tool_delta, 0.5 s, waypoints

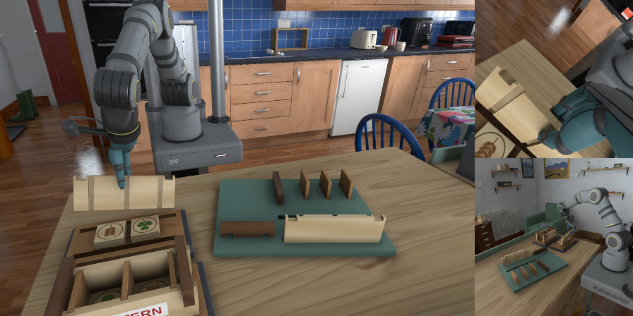R -245 318 520, -2 96 -27, -28 26 93, 7, tips 13 29 104, 17 49 105, 4 50 105. Base. Camera 444, 0 45 89, 100 0 0

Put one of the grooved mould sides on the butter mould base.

R504504511500500500493t501511496i500492497m500495498 B500500500
